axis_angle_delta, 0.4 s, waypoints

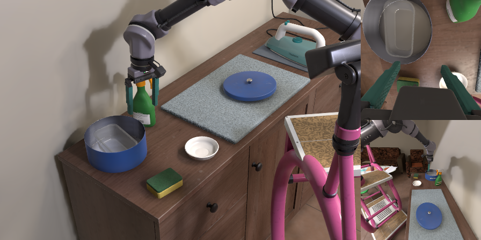R 459 602 183, -5 7 -100, 55 -83 -9, 80. Camera -858 542 1079, 81 -3 -59, -7 -100 -4

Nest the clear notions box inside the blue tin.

done
